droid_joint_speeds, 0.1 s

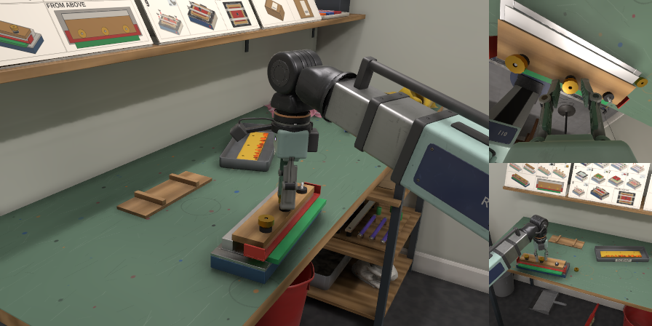R joints 19 104 54 54 0 -104 129, 574 -175 94, 0 0 -100, 54 -84 0, 37. Torso joints 496. Base. Camera 235 565 469, 47 -81 -36, -86 -51 3

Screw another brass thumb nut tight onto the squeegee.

[0.01, 0.00, -0.003, -0.002, 0.00, -0.01, -2.25, 0.61, 0.000, 0.000, 0.000, 0.00]
